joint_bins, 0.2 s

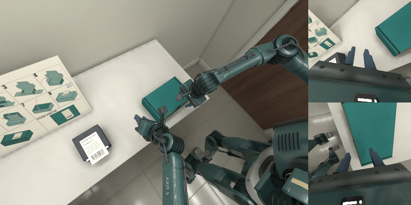R joints 94 -7 -104 73 89 -77 -8, 461 110 126, 16 -2 -99, 99 -1 16, 56. L joints 83 80 -97 122 42 -47 11, 504 341 164, 73 -4 -68, -53 -65 -54, 26. Torso joints 420. Base. Camera 375 471 750, 24 -34 -91, -63 -77 13

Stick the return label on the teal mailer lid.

128 128 128 128 128 128 128 131 127 127 127 125 120 131 119 61 128 128 128 128
